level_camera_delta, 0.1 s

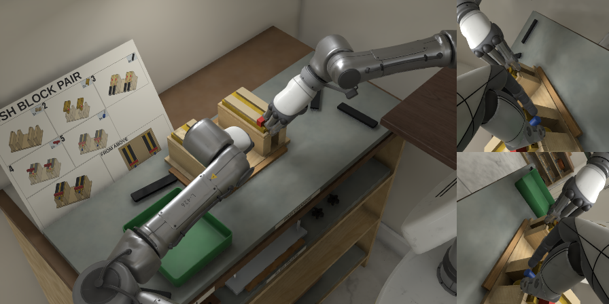R 112 1009 995, -25 93 26, -72 0 -69, 9, tips 16 32 134, 17 69 135, 7 47 80, -11 43 71. L -11 1009 878, -24 94 25, -72 0 -69, 9, tips 16 -33 134, 17 -68 135, 7 -47 81, -11 -44 71. Base. Camera 1127, -1 74 67, 100 1 0

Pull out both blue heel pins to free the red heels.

R499502500500500500499t500501500i500501500m500500500r500499500 L499502501500500500501t500500500i500499500m500500500r500500501 B500500500
